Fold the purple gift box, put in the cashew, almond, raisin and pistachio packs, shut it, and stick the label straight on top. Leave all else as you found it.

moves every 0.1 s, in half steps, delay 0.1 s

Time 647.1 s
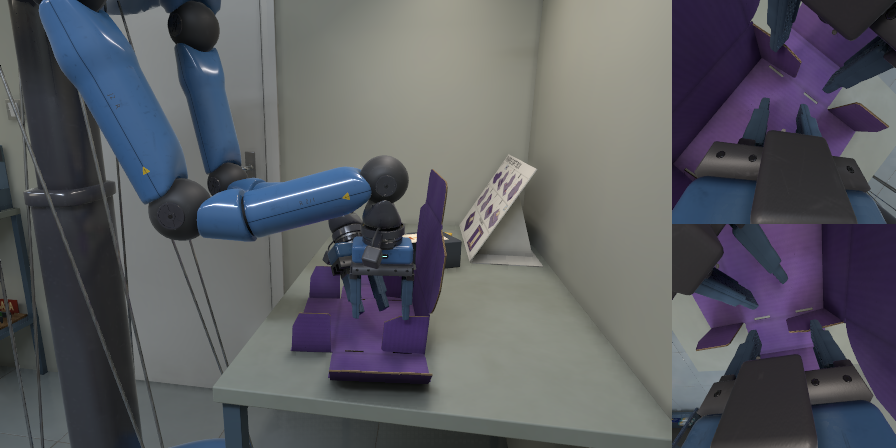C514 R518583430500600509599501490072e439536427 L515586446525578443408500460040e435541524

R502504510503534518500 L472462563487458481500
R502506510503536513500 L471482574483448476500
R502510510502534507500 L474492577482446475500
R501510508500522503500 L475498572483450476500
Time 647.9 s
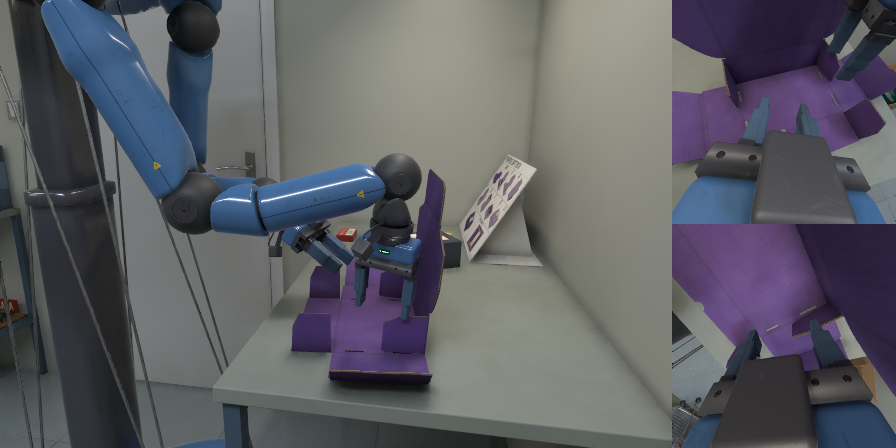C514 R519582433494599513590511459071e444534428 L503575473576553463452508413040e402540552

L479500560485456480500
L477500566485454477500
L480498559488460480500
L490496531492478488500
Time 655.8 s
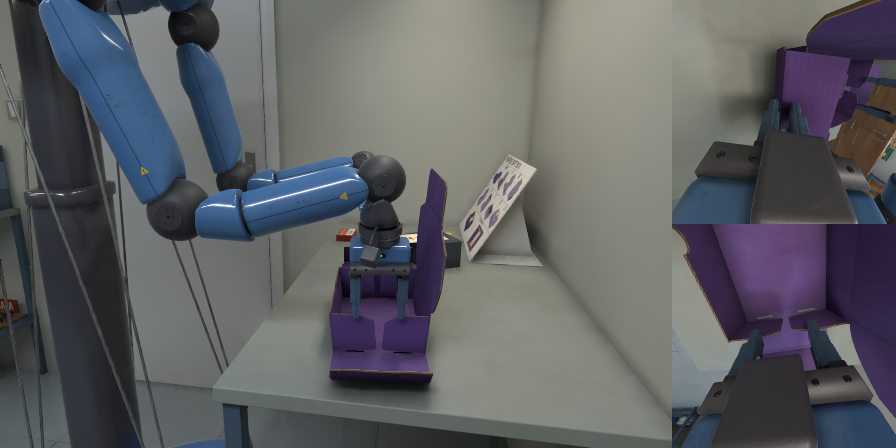C514 R517583430501600509600500492065e438537427 L524581497512583446483448416025e438541534

L505518468529494490528
L507522472531492487500
L506526477531492484494
L507528482528490482500
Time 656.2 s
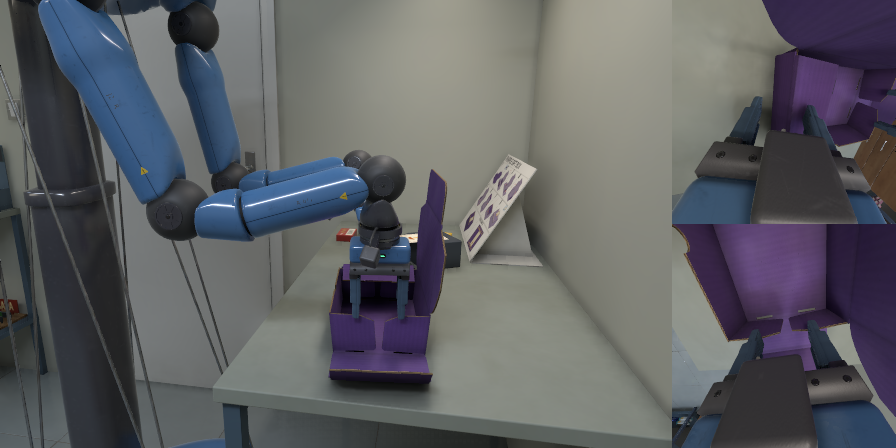C514 R517583430501600509600500492065e438537427 L525584490522591466483469406060e436541531

L509528489529490480482
L509526495529488480500
L506530505529486480478
L511538512529486480500
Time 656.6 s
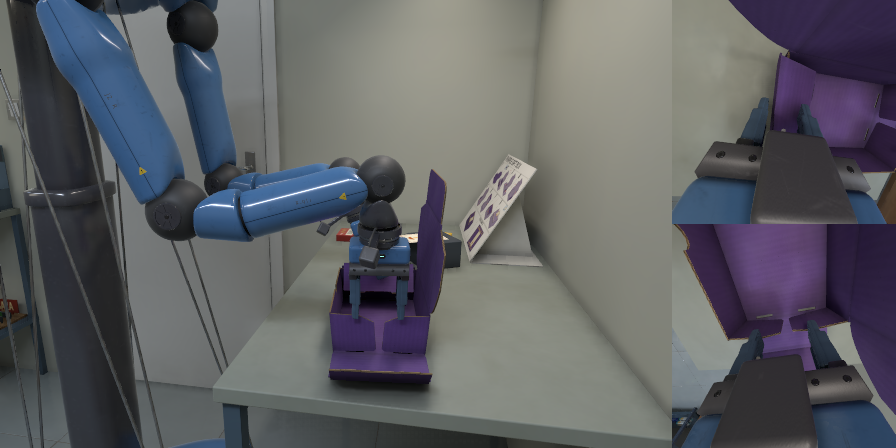C514 R516583429501600509600500492065e438537427 L526587487538591486488490401036e433542529

L516532513526488477490
L514526511522490479489
L512530507518490484500
L510530503512492492500
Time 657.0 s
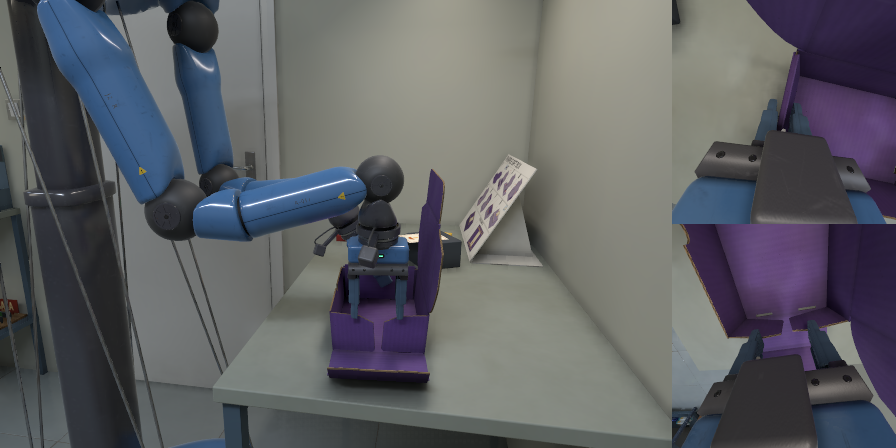C514 R516583430501600509600500492065e437537427 L528591489553585505496508400021e430542529

L507526501
L506524502503498500495
L504520501
hold
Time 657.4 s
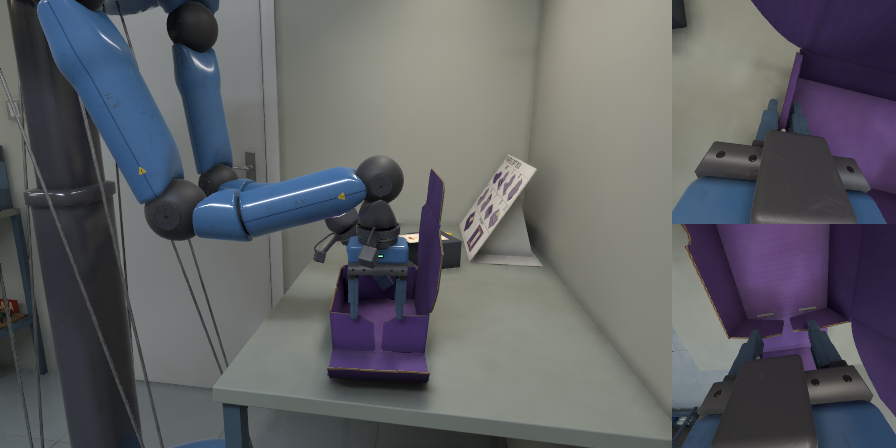C514 R516584430501600509600500492065e437537428 L528593490555583507497510401020e429542529

hold
hold
L504518498
hold
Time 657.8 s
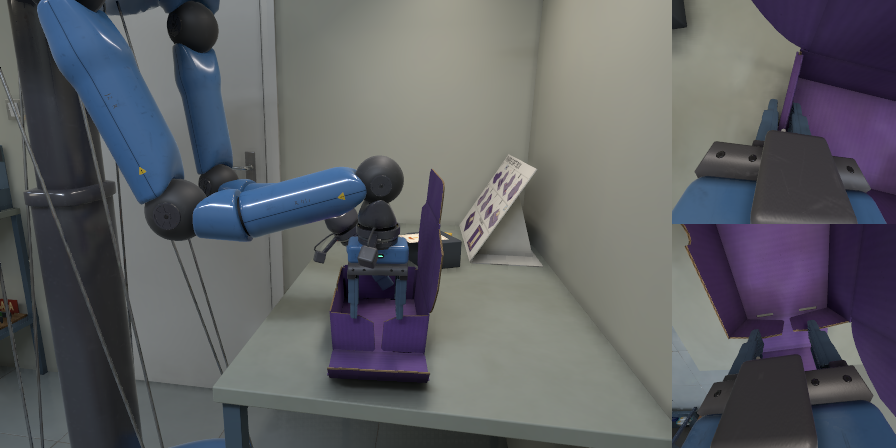C514 R516584430501600509600500492065e437537427 L528593490555583507498510401019e429542529

L504520498
L504530498
L503542497
L497548497
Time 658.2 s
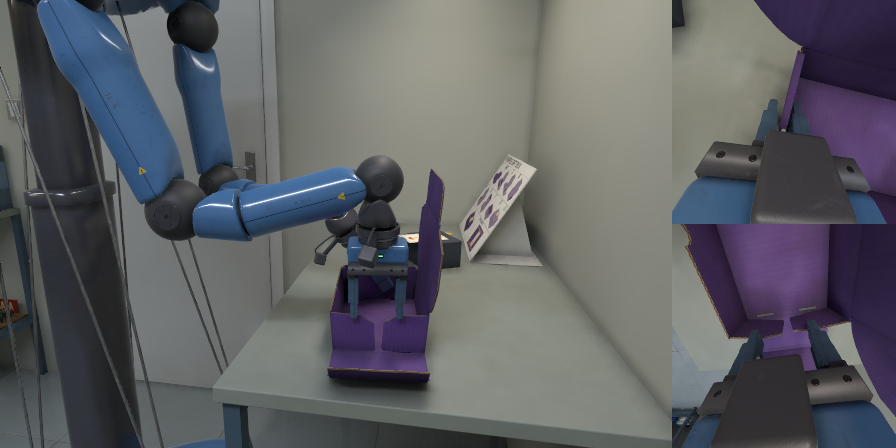C514 R516583430501600509600500492065e437537427 L529594490555583507497510401020e429542529

L494548498
L493542499506494502508
L493540499506496499510
L496536499504496495505
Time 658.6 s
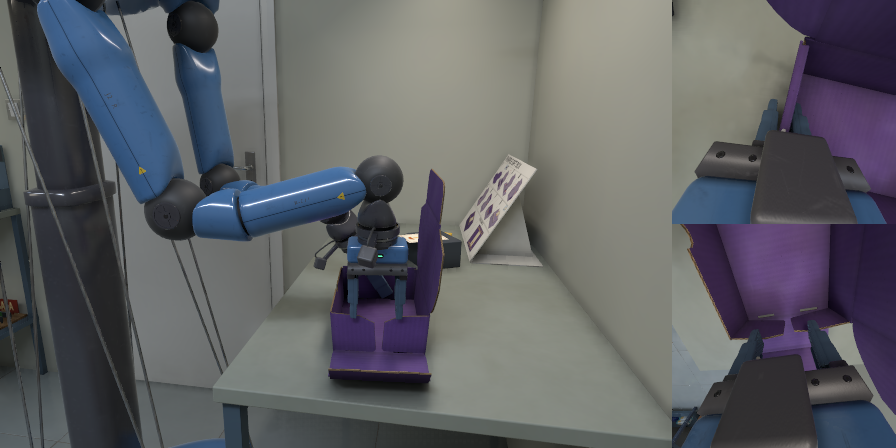C514 R516583430501600509600500492065e437537427 L528598490553585507497510401020e430542528

L496534499
hold
hold
hold
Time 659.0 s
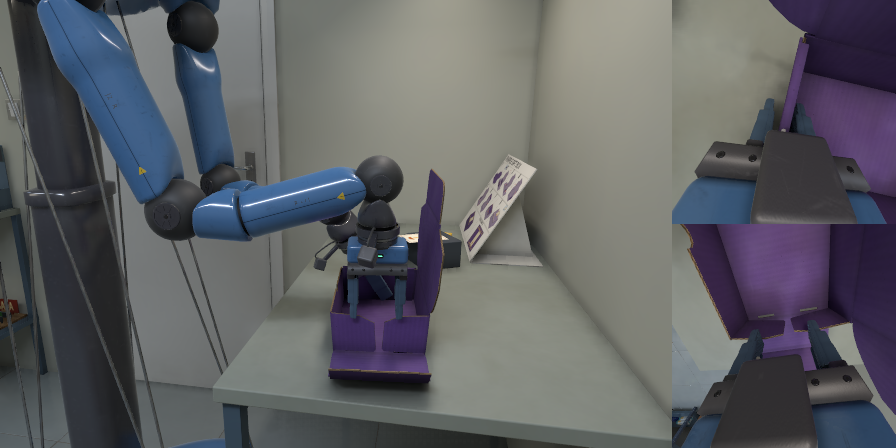C514 R516583430501600509600500492065e437537427 L528598490552585507497510401025e431542528

L497530500504496493493
hold
hold
hold
R503484487508516506460 L501518498
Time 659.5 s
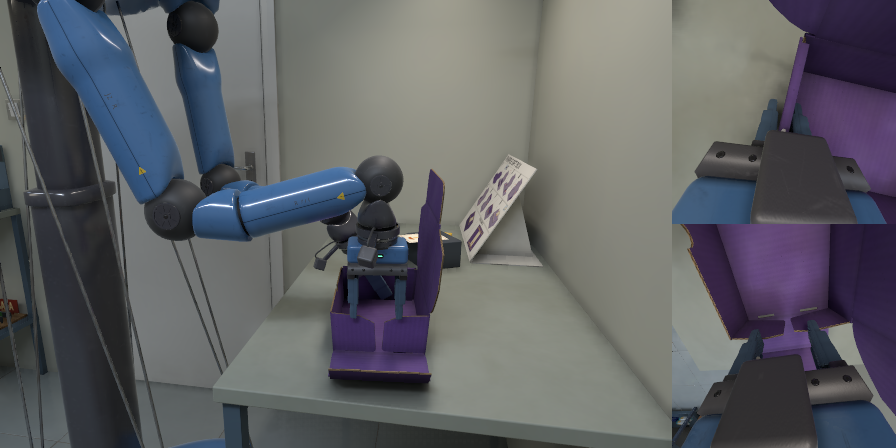C514 R516584430501600509600500492065e437537427 L528598490552585507497510401021e431542528

R502454476514534511460 L506506499
R503456461518546512460 L508504499
R499480450523554516500 L507504501502496491497
R497492446526558516460
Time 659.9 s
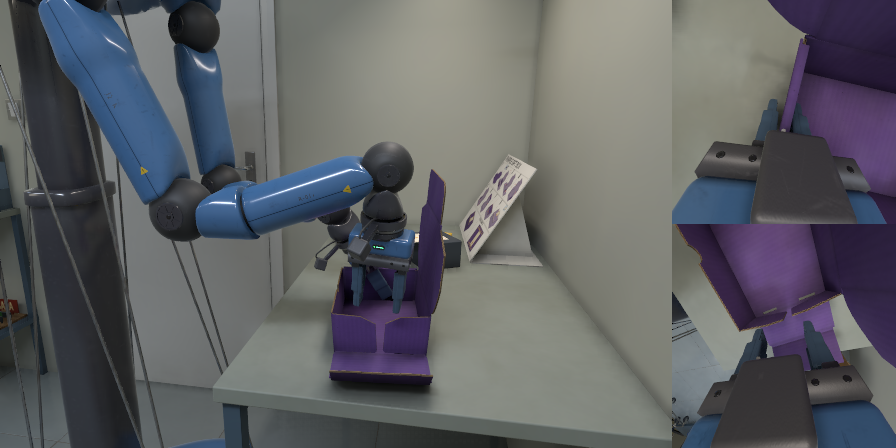C514 R516577424497598520594510466047e440536424 L528598489552585507497511401020e430542528

R499494445526558516460
R500500440525558517500
R500508433523558516500
R498516426523558516500
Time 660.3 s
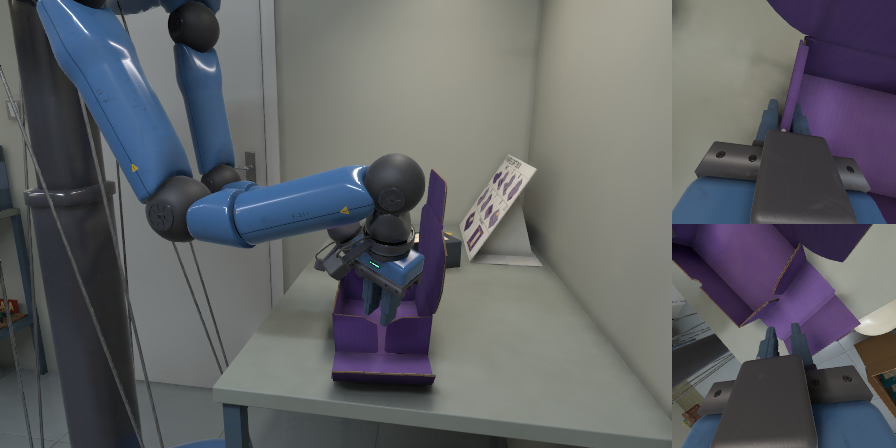C514 R515576411498592540568530433014e442534416 L528598489553584508498511401020e430542528

R498520421525558517500
R498528421525558517500
R498538423523556516500
R498562442520552514500
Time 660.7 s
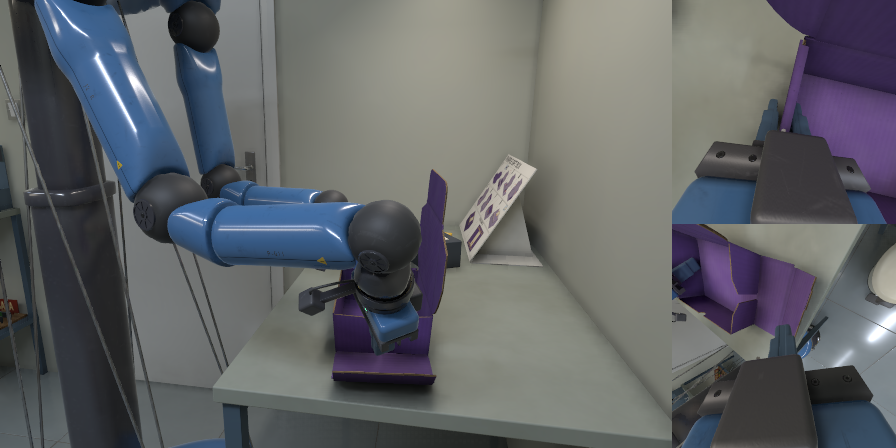C514 R515581394509583556529551419000e442531406 L528598489553584508498510401020e430542528

R499580466517544511500
R499556486509526508500
R500520497
hold
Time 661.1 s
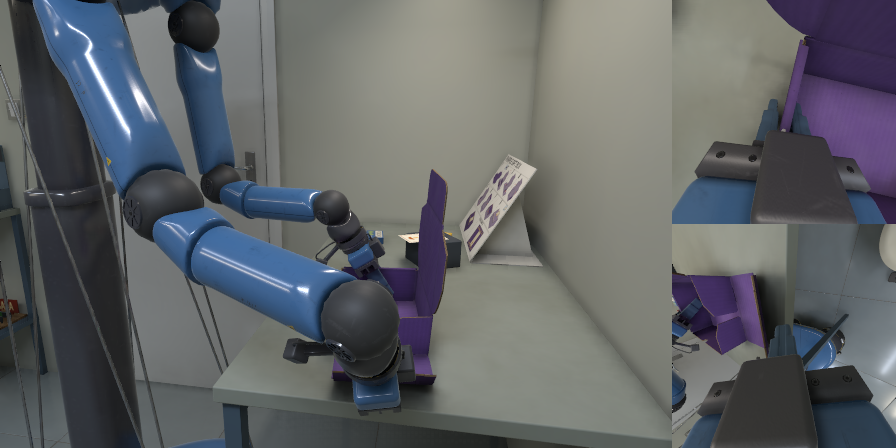C514 R515593387518577561503561421000e442529399 L528598489553584508498510401019e430542528

hold
R508518528500502497500
R514534558
R512526577498500499500
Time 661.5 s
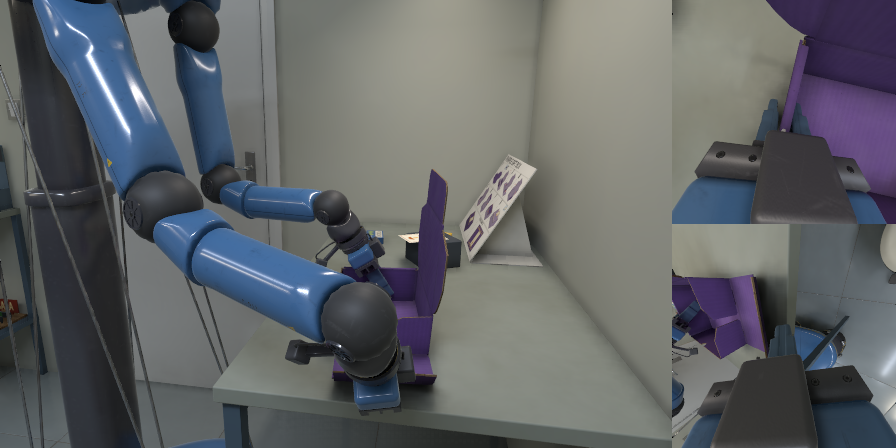C514 R516596391519577560503561421000e442530400 L528598489553584508498511401019e430542528

R509504574
R504476552
R503454528
R504446524
